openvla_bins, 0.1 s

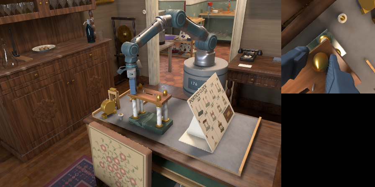R -41 -21 1281, 7 89 45, 3 -45 89, 35. Base. Camera 796, -6 -89 -45

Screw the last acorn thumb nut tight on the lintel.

127 129 127 127 104 117 100 128 128 128
